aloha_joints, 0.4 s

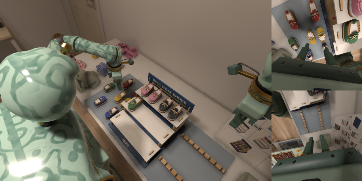R joints 148 46 -118 85 -104 126 -100, 504 -311 410, 0 0 -100, 100 0 0, 23. L joints 106 54 -94 120 125 -105 66, 445 221 184, 3 -3 -100, -54 -84 1, 51. Torso joints 264. Base. Camera 145 -281 799, 42 50 -76, 75 -66 -2
[1.845, 0.943, -1.640, 2.087, 2.178, -1.825, 1.150, 0.46, 2.591, 0.795, -2.062, 1.476, -1.813, 2.202, -1.752, 0.21, 0.264, 0.000, 0.000, 0.000]

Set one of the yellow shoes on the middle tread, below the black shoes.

[1.757, 0.976, -1.749, 2.055, 1.995, -1.700, 1.551, 0.46, 2.591, 0.796, -2.063, 1.476, -1.813, 2.202, -1.753, 0.21, 0.264, 0.000, 0.000, 0.000]
